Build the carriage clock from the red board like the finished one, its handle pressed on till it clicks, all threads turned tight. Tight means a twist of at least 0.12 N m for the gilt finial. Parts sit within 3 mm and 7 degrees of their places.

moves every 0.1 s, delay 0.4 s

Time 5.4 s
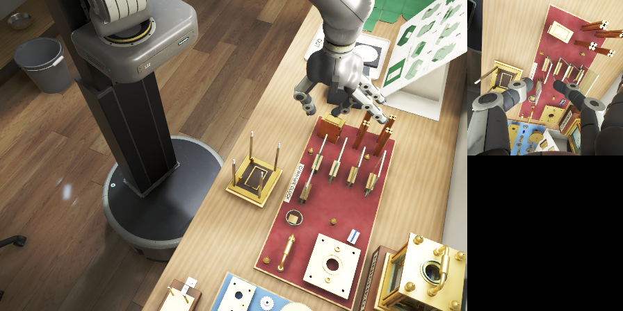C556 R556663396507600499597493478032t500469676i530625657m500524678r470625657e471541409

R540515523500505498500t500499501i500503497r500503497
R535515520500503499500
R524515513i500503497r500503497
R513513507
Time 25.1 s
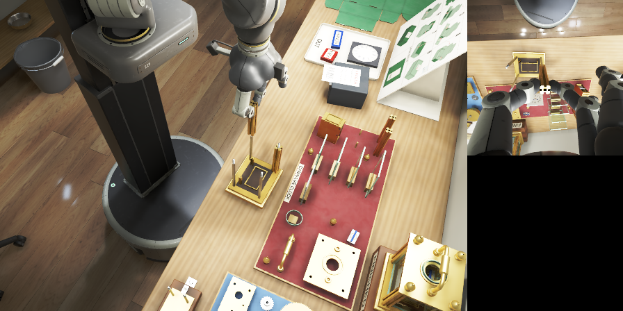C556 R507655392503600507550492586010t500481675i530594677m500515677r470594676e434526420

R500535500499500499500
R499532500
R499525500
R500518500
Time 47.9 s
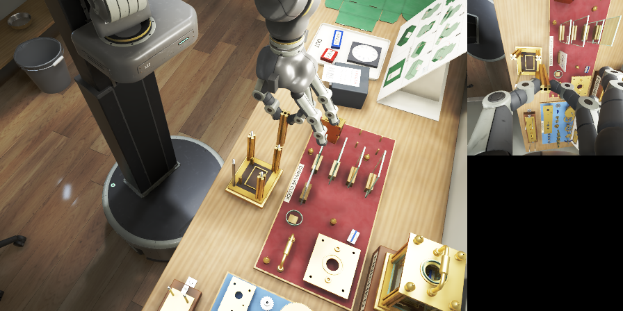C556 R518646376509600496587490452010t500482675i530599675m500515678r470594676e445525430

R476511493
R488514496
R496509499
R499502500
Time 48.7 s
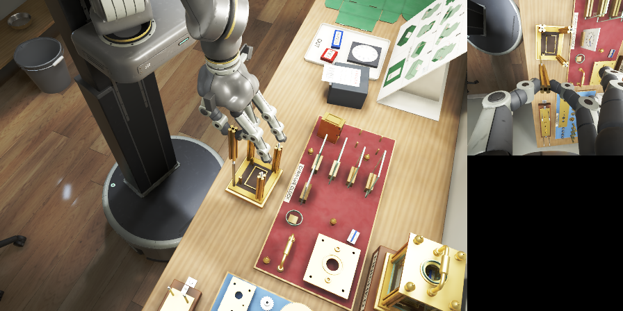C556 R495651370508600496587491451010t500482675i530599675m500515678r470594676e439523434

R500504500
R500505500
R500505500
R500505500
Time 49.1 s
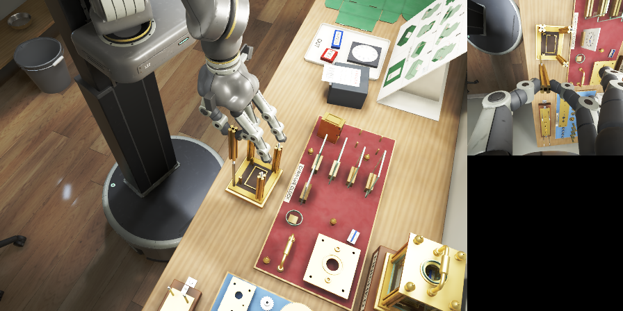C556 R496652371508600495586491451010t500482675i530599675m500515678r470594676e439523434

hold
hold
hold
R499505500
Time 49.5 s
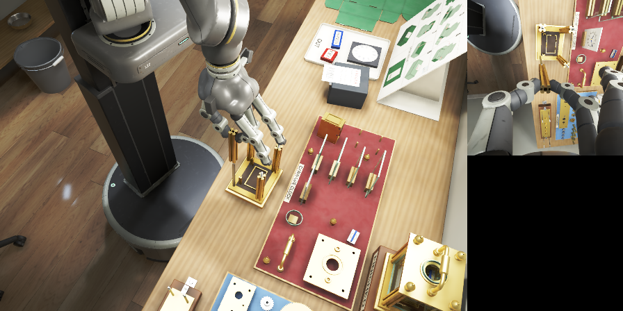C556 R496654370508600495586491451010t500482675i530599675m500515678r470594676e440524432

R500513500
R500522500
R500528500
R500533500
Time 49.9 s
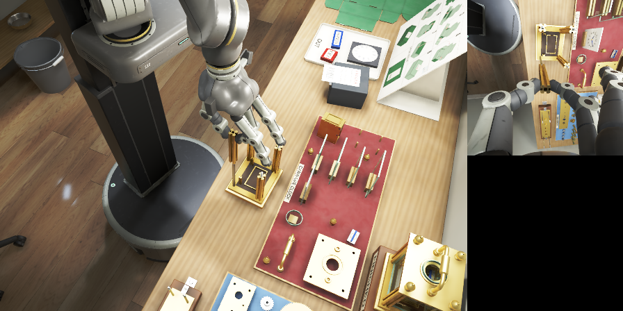C556 R495655370508600495587491451010t500482675i530599675m500515678r470594676e440524432

R500536500
R499536500
R499533500
R500526500
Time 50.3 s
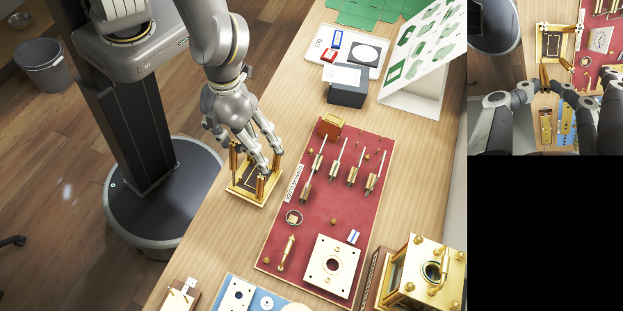C556 R496667370508600496587491451010t500482675i530599675m500515678r470594676e445526423

R500518500
R500510500
R499505500
hold
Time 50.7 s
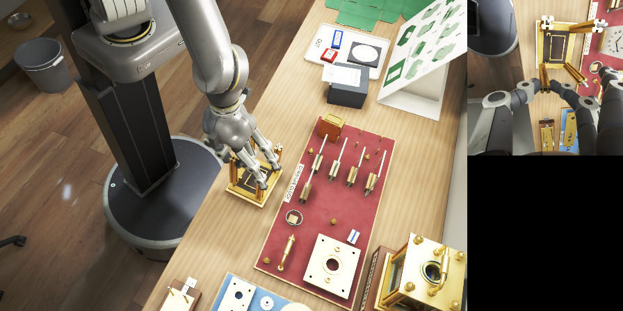C556 R496682370508600496586491451010t500482675i530599675m500515678r470594676e451531413

hold
R500501500
hold
Rt500517493i500499500m500473487
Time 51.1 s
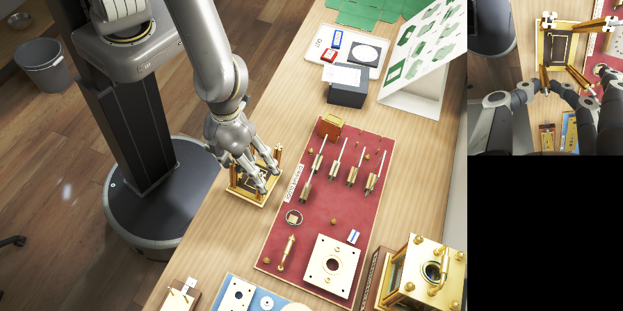C556 R495685370508600495587491451010t500482675i530599675m500515678r470594676e453533411

Rt500506498m500490497
R500500500t500499500i500501500m500501500
Rt500498500i500501500m500502500
Rt500497500m500503500
Rt500496500m500503500
Rt500493500i500512492m500507500r500514493
Rt500495500i500514491m500505500r500517491
Ri500516490r500517490
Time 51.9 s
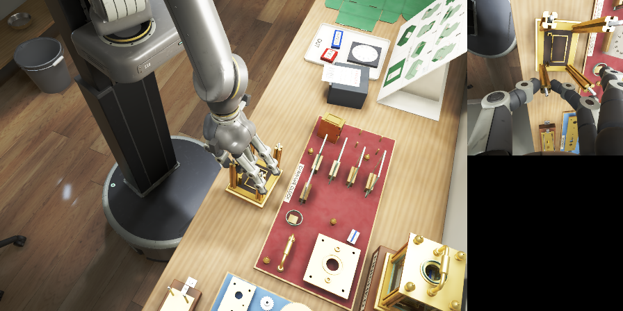C556 R496685370508600495586491451015t500479675i530599675m500518678r470594676e453533411

Ri500515489r500516489
Ri500512491r500514490
Ri500506495r500511492
R500497500i500505496r500506495
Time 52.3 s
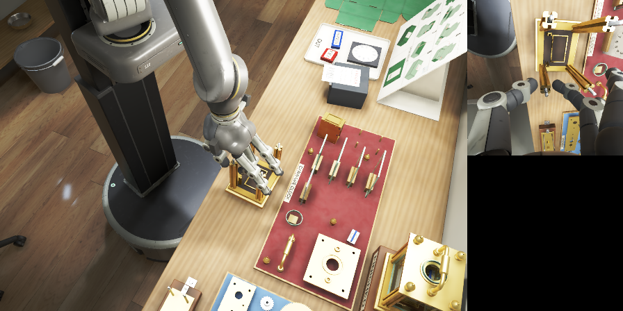C556 R496685370508600495586491451026t500474675i530612667m500523678r470609668e453533411

R500488500i500504496
R501478501t500503501m500495500
R506474502t500504501
R514475504t500504500
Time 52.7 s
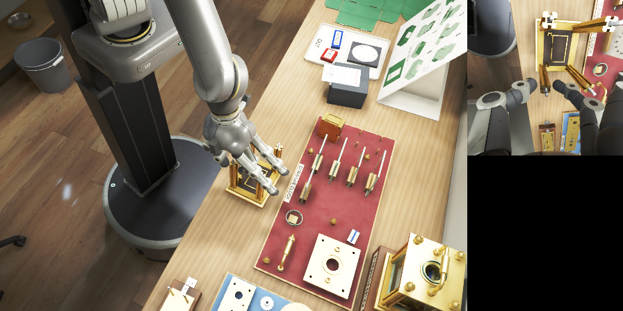C556 R496685370508600495586491451027t500474675i530622660m500524678r470624658e453532412

R528481508500499500500t500503499m500495498r500501499
R541488512500498499500t500502500i500503497m500499500r500502498
R549494514500498499500
R551498515500498499500m500502501
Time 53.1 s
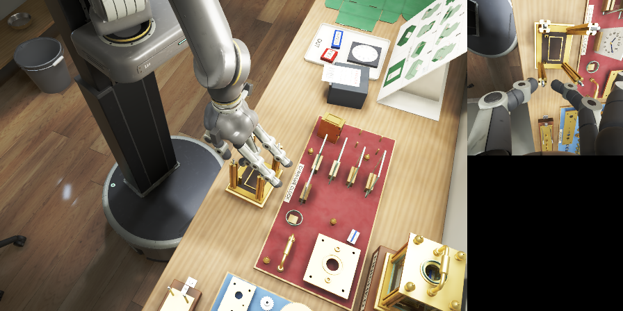C556 R499674371508600495586491451020t500476676i530620661m500519678r470623658e449529419

R551500515500497499500i500503497m500501500
R550501515
R550503514499498499500i500503497e525513493
R550505514499497499500i500503497e526514493
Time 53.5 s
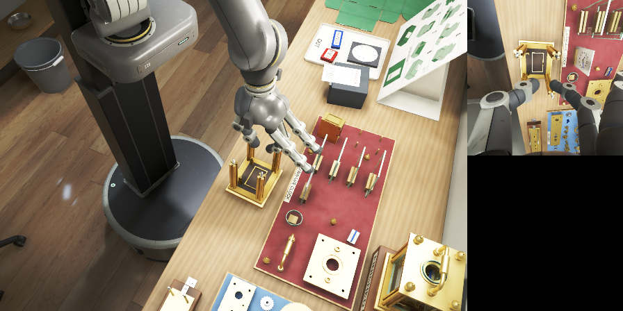C556 R516671376509599495588490453017t500478676i530619662m500518678r470623659e454530420

R546509513i500503497e528516495
R539514512500498498500e527516497
R525517508500499498500i500505496e521514496
R511516503i500506495
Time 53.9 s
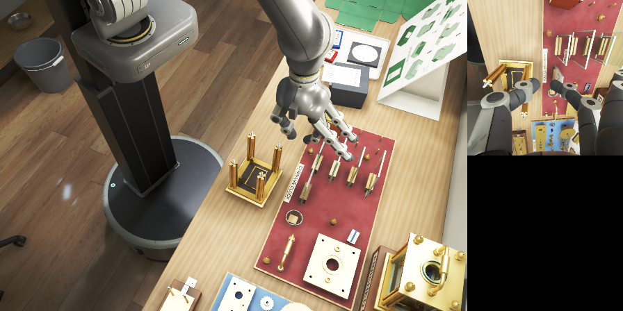C556 R541672384510599495589489457017t500478676i530617664m500519678r470623659e468536417

R503510500
Ri500505496
Ri500505496
Ri500505496
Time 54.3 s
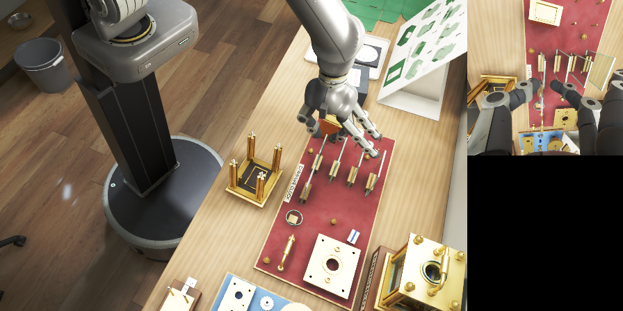C556 R553678387510599495590489458017t500478676i530617664m500519678r470623659e477542416

Ri500503497
hold
R499501500
R499504500
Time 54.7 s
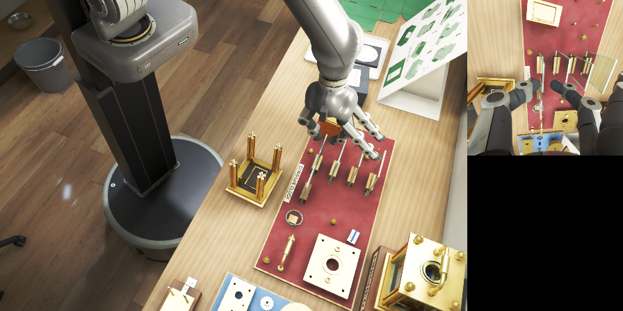C556 R554680387511599495590488458017t500478676i530622659m500519678r470623659e478543415

R500508500
R501511500
R500511500
R499509500
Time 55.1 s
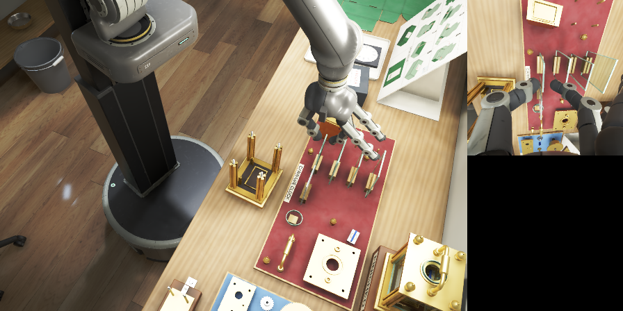C556 R553680387511599495590488458017t500478676i530624657m500519678r470623659e478543415

R499506500
R500504500
hold
hold
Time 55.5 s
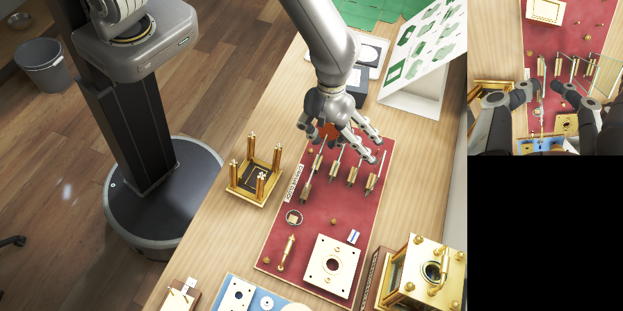C556 R553685387511599495590488458017t500478676i530624657m500519678r470623659e481545414

Rt500505500m500496500r500502498
Rt500506500m500495500
hold
Rt500506500m500495500
Rt500506500m500495500
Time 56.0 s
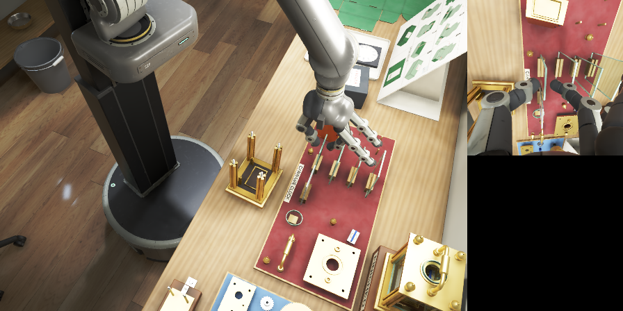C556 R553686387511599495590488458017t500478676i530624657m500519678r470623659e482546413

Rt500506500m500495500
Rt500505500m500495500
Rt500503498m500495498
Rt500510495i500495504m500484492r500499500
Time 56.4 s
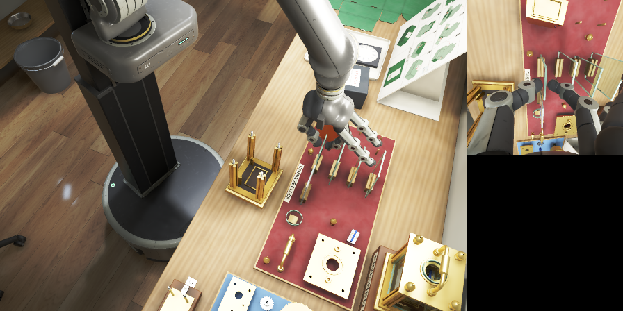C556 R553686387511599495590488458007t500484676i530624657m500514678r470622659e481546413

Rt500516491i500493506m500474486r500496504
Rt500518491i500492506m500473485r500492506
R500497500t500518491i500492506m500473485r500493505
R500494500i500492506r500492506
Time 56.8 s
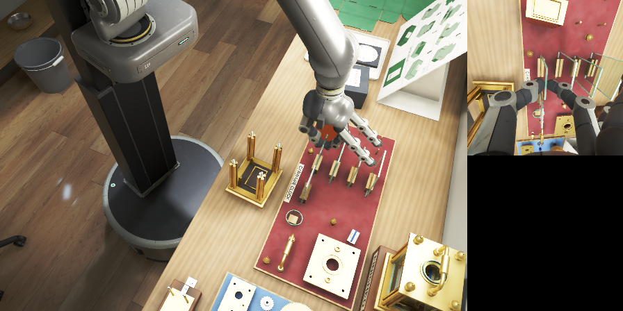C556 R553686387511599495590488458000t500488676i530624657m500511679r470622659e481546413

R500490500i500492505r500492505
R500487500i500492505r500492505
R500487500i500492505r500496503
R500488500i500492505r500495503
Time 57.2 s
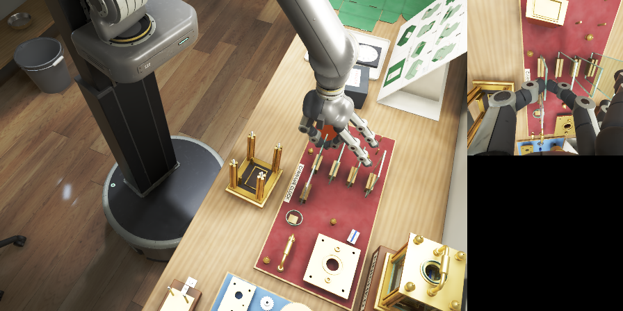C556 R553685387511599495590488458000t500489675i530615664m500509677r470613666e481545414

R500492499i500492505r500496502
R500496500i500491504r500501499
R500498500
hold
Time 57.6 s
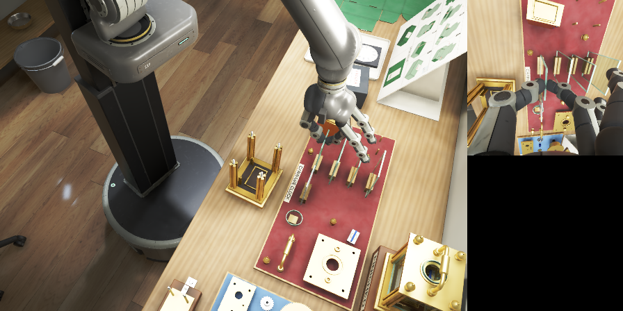C556 R553680387511599495590488458000t500489675i530606671m500509677r470607671e478543415

hold
hold
R497490500500497500500i500499501
R493480500500493500500
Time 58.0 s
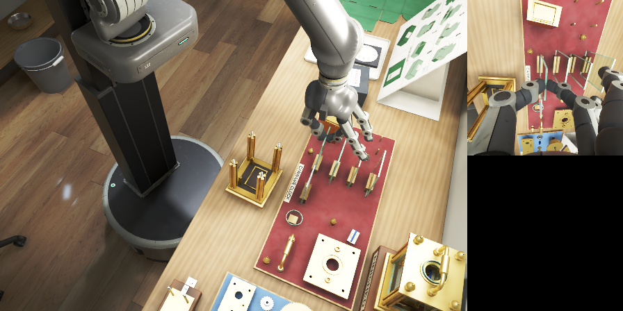C556 R554678387511599495590488458000t500489675i530596675m500509677r470602674e478542415

R487474499501485500500
R481474498501477500500
R478475498502470500500
R477476498502465500500
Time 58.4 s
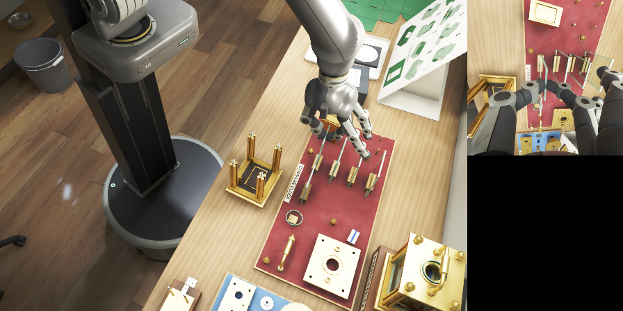C556 R552674387512599495592487463000t500489675i530595676m500509677r470603674e475540416

R475477498502464501500
R475477498502464501500
R474478498502464501500
R473479498502464502500
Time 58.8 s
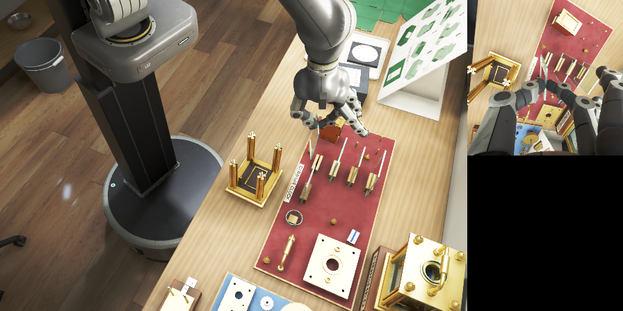C556 R543663387513599502599487505000t500489675i530594676m500509677r470603673e461534414

R473480498502465502500
R474482498502467502500
R473486499501473502500
R475491499501481502500
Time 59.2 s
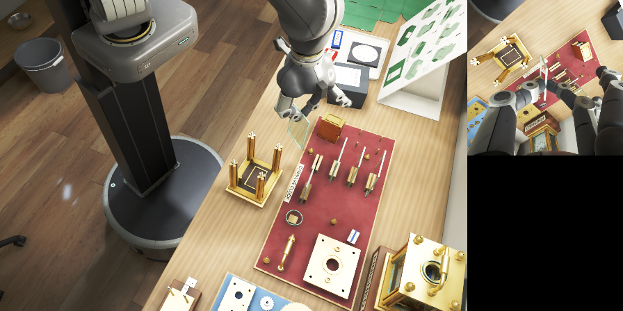C556 R531653386508599510582488556000t500489675i530594676m500509677r470603673e451531415

R482500499501490501500
R490509499500496501500
R496508499
hold
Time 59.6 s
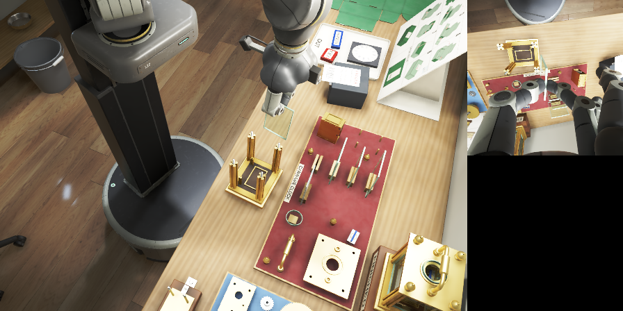C556 R521647386502599513555488583000t500489675i530594676m500509677r470603673e446529417

hold
R500504500
R500508500501501500500
R500510500
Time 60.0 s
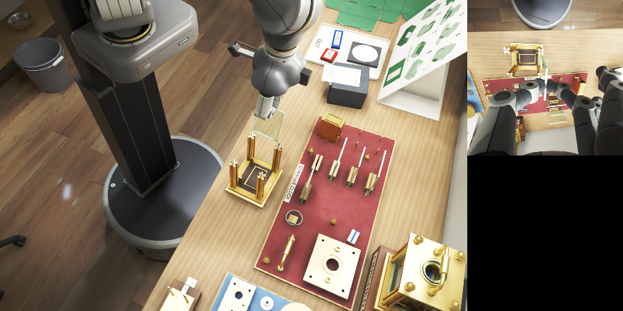C556 R517649385500599513550488586000t500489675i530594676m500509677r470603673e444528418

R499509500
R499507500
R500506500
R501504499
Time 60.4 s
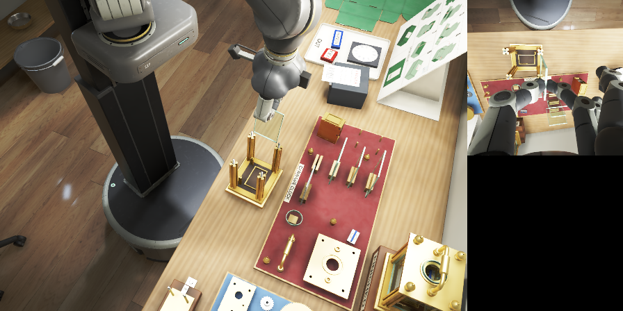C556 R517652385500599514550488585000t500489675i530594676m500509677r470603673e445529416

R501502499
R501501499
R500501500
R498501501499500498500
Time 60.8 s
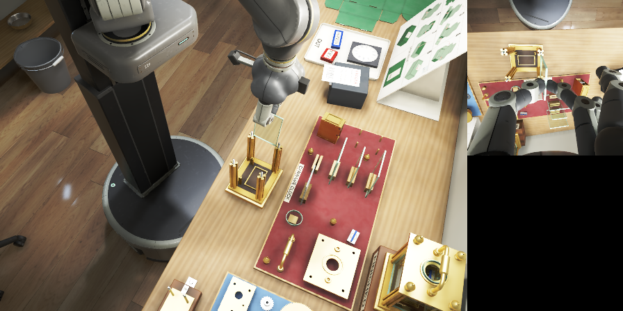C556 R517655385500599514550488586000t500489675i530594676m500509677r470603673e446530414

R496502502498500497500
R495502503498500496500
R495503503498500496500
hold
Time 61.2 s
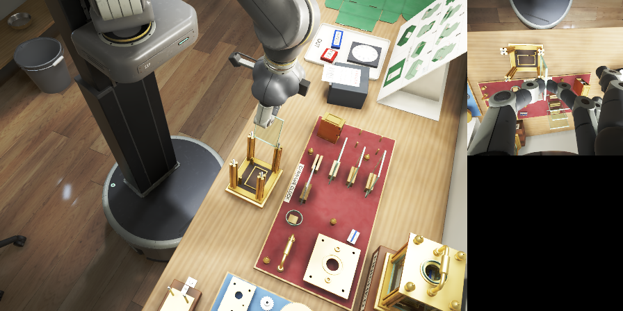C556 R517656385501599514550488586000t500489675i530594676m500509677r470603673e446530414

hold
hold
R500505500
R500512501
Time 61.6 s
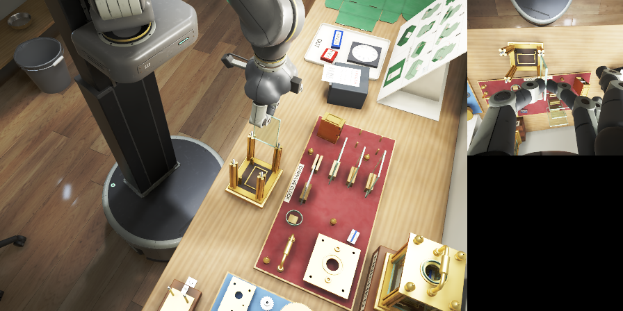C556 R515657386506599511550488586000t500489675i530594676m500509677r470603673e444528417

R500521500
R500528500
R500532500
R500532500
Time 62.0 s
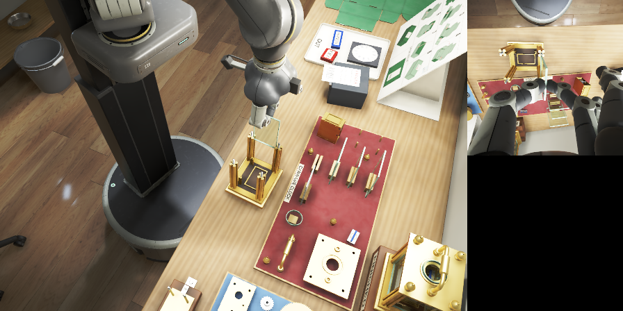C556 R516658386506599511550488586000t500489675i530594676m500509677r470603673e444528417

R499530500
R500526500
R500519500
R500512501
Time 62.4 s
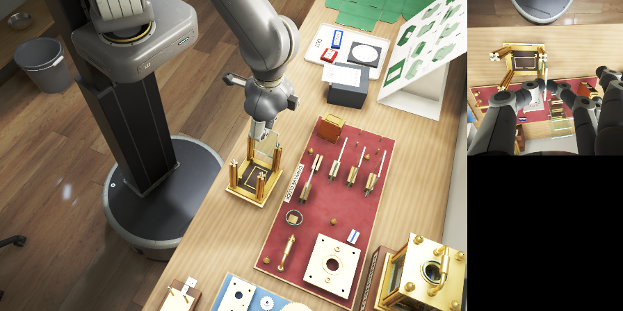C556 R516671386505599511550488586000t500489675i530594676m500509677r470603673e448532409

R499507500
R500504500
R500501500
hold
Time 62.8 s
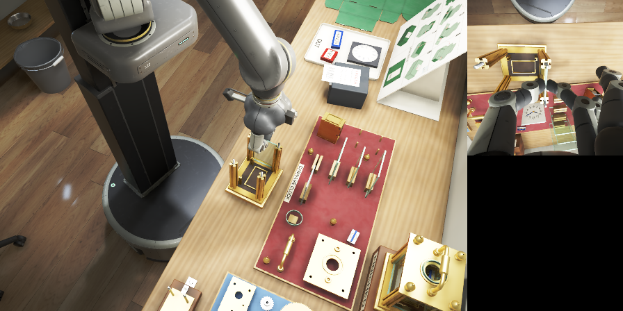C556 R516682386505599511550488586000t500489675i530594676m500509677r470603673e453538402

hold
Rt500513494m500479490r500504498
Rt500504498m500492497r500501499
R500500500t500499500m500501500r500500499
Rt500498500m500502500r500499501
Rt500497500m500503500r500496503
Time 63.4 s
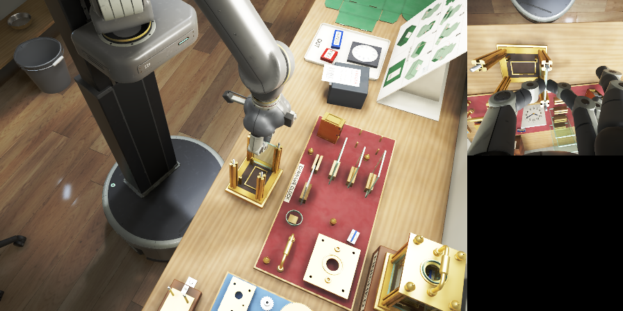C556 R516683386506599511550488586000t500489675i530594676m500509677r470603673e453538401

Rt500496500m500503500r500498502
Rt500494500i500515492m500505500r500510493
Ri500517491m500504500r500510494
Ri500517490r500516488
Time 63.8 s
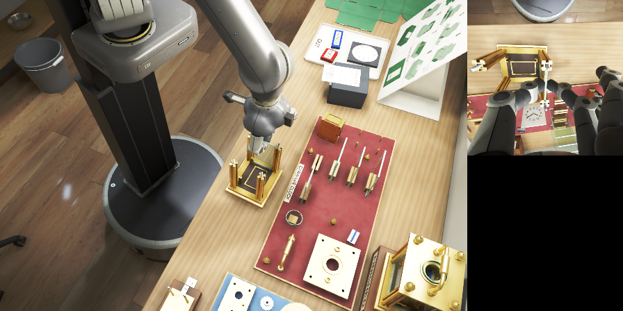C556 R516683386506599511550488586001t500487675i530594676m500512678r470604673e453538401

Ri500516489r500509493
Ri500514489r500506495
Rr500506495
R500498500t500497500i500506495m500502500r500505496
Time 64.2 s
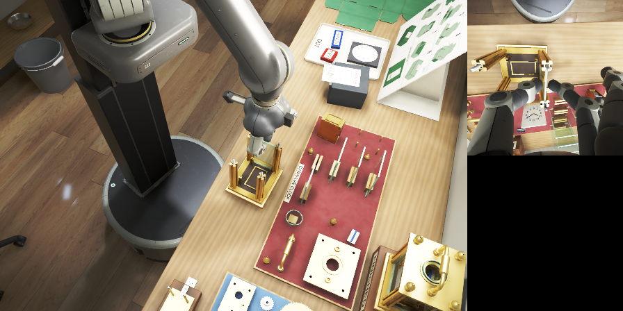C556 R516683386506599511550488586010t500483675i530605671m500516678r470609670e453538401

R500489500r500506495
R501479500
R507473499500504500500r500512490
R516473498500509500500
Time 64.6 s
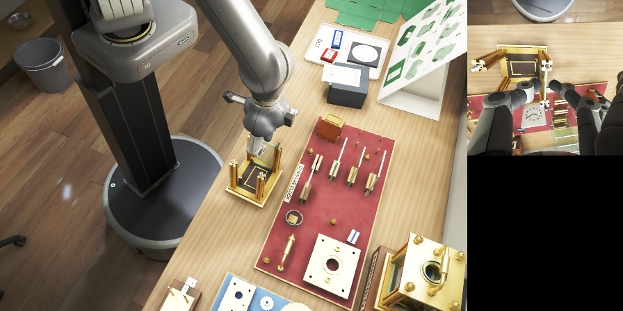C556 R516683386506599511550488586012t500481675i530622659m500517678r470614666e453538402

R527480496500518500500
R536487494500526500500r500504497
R541495494500531500500
R542500494500533500500
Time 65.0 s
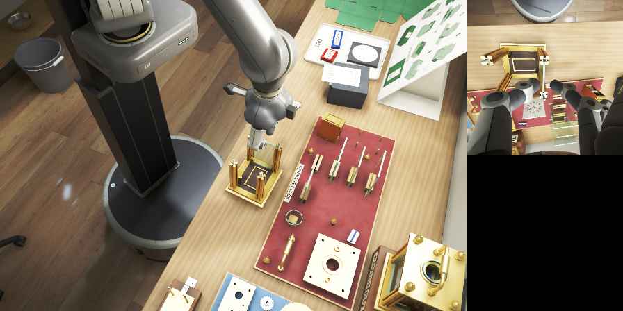C556 R517675386506599511552488585017t500479675i530625657m500519678r470616664e450535406

R542504494500534500500
R543506494500535499500
R543508494499535499500
R543508494499534500500
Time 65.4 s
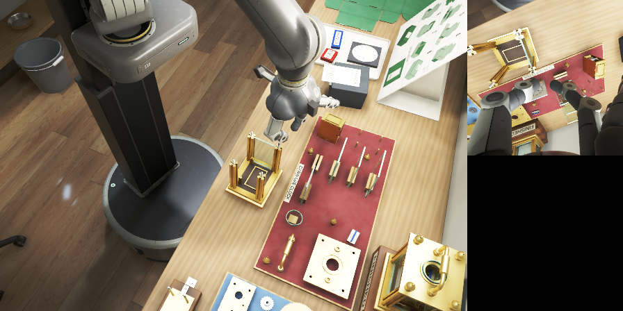C556 R534669383510599507583488555017t500479675i530625657m500519678r470624657e460536408

R542508495499533499500
R541509494499532499500
R539510494499525499500
R535512495499516499500
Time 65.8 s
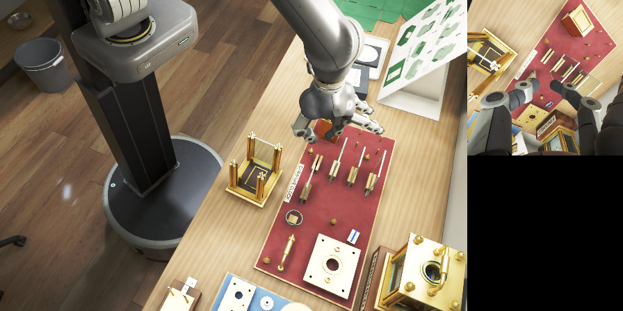C556 R553671381511599502599489504017t500479675i530625657m500519678r470625657e475543410

R524513496499509500500
R513512497
R505507499
R501502499500500499500
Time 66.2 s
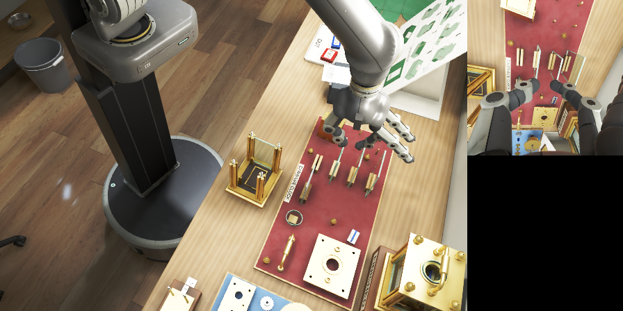C556 R571675378511599496592488463017t500479675i530625657m500519678r470625657e489553413

R499500500
hold
hold
hold
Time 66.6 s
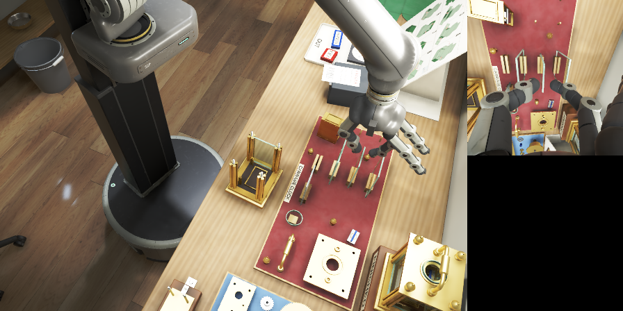C556 R576680377510599495590489458017t500479675i530625657m500519678r470625657e493556412

R500503500
R500506500
R500510500
R500511499
R500510500
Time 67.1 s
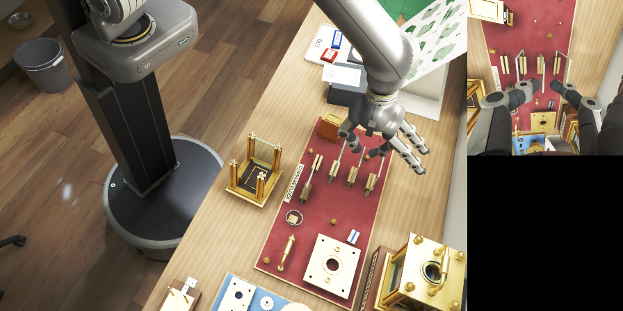C556 R576680377511599495590488458017t500479675i530625657m500519678r470625657e493556412

R500508500
R500506500
hold
hold
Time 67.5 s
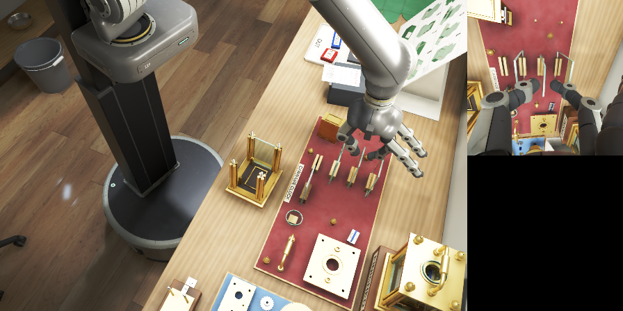C556 R576684377511599495590488458017t500479675i530625657m500519678r470625657e494558412

R499500500t500503500m500496500
Rt500504500
Rm500496500
Rt500504500m500495500
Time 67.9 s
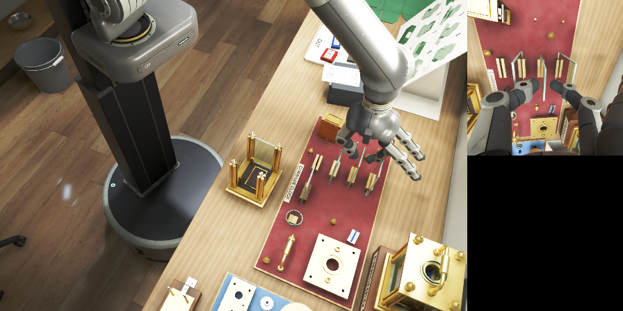C556 R576686377511599495590488458017t500479675i530625657m500519678r470625657e495559411

Rt500504500
Rt500504500m500495500
Rt500504500m500495500
Rt500504500m500495500
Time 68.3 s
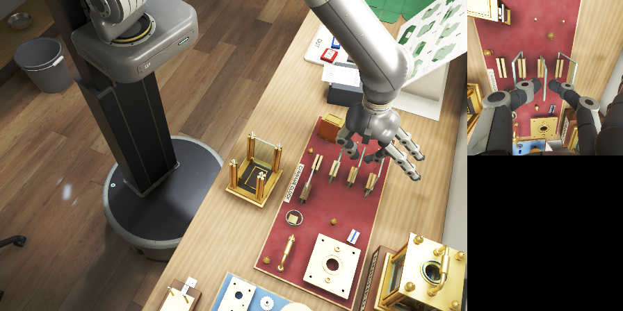C556 R576686377511599495590488458010t500482675i530625657m500515678r470625657e495559411

R500499500t500501500m500499500
R500497500t500505497i500497502m500490495r500497503
R500494500t500512494i500493506m500480489r500493506
R500490500t500518491i500493506m500472484r500493506
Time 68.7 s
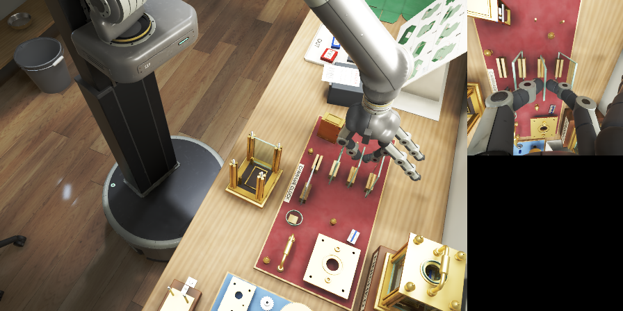C556 R576686377511599495590488458001t500486676i530625657m500510678r470625657e495559411

R500487500t500517492i500492506m500474486r500492506
R500487500i500492506r500492506
R500488500i500492506r500492506
R500492500i500492505r500492505
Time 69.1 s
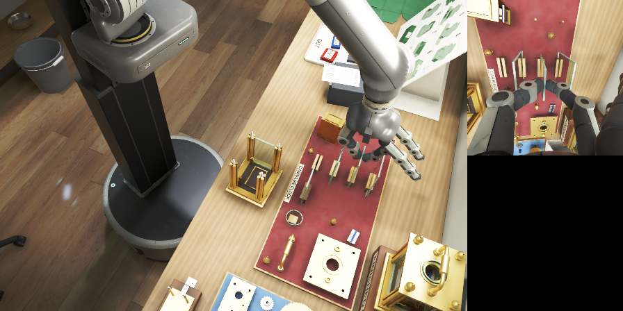C556 R576684377511599495590488458000t500487675i530621660m500508677r470621660e494558412

R500496500i500492505r500492505
Ri500492505r500492505
R500499500i500492505r500492505
Ri500492504r500492505
